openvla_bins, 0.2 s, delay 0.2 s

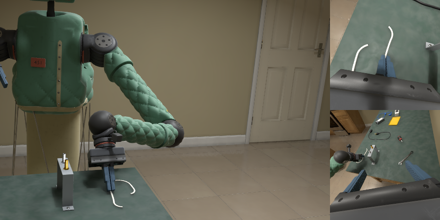R -553 -76 1364, 50 75 -42, -75 14 -65, 110. L -167 237 1362, 17 92 -35, -93 3 -37, 2. Camera 1459, 7 -97 -25

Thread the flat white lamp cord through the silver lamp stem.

128 128 128 128 128 128 255 122 102 122 125 116 146 0
